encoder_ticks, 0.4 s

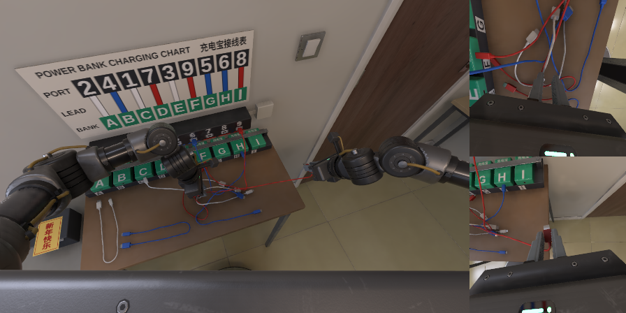R joints 51 56 -79 118 -40 -39 95, 497 -258 153, 50 27 -82, 47 -88 0, 16. L joints 50 25 -73 96 -78 -32 68, 443 114 74, 3 -20 -98, -99 -16 0, 17. Torso joints 937. Base. Head 0 56. Camera 121 0 771, 56 0 -83, 0 -100 0
2627,2687,1152,3385,1598,1603,3133,16,2618,2329,1217,3141,1155,1684,2823,17,937,0,0,2048,2049,2685

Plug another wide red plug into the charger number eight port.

2617,2699,1150,3404,1608,1593,3129,0,2643,2329,1131,3117,1241,1703,2807,17,937,0,0,2048,2049,2685
